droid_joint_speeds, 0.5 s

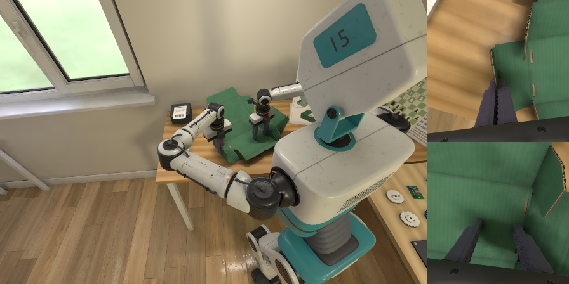R joints 85 23 -98 85 86 -80 59, 495 -95 775, 0 0 -100, 6 -100 0, 58. L joints 91 35 -100 93 91 -81 62, 488 158 815, 0 -1 -100, 6 -100 1, 2. Torso joints 291. Base. Camera -160 433 1648, 63 -24 -74, -45 -89 -9

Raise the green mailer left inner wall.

[0.00, 0.00, 0.00, 0.00, 0.00, 0.00, 0.00, 0.55, 0.07, -0.07, 0.07, -0.02, 0.07, -0.10, 0.05, 1.00, 0.000, 0.000, 0.000, 0.000]
